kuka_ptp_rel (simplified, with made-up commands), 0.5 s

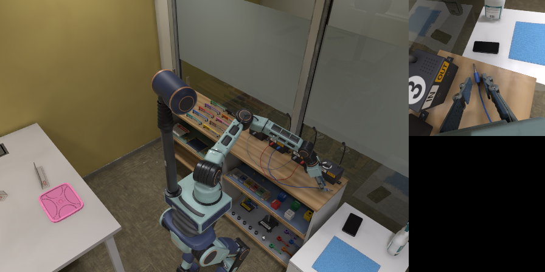R joints -19 73 -73 95 -96 -45 -18, 581 -343 31, 27 -41 -87, -85 -52 -2, 31. Torso joints 258. Base. Camera -691 -746 1351, 53 56 -63, 72 -69 -1

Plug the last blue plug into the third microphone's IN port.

PTP_REL {A1 0.14, A2 0.25, A3 0.30, A4 -0.17, A5 0.21, A6 0.27, A7 -0.01}
GRIP(0.0)
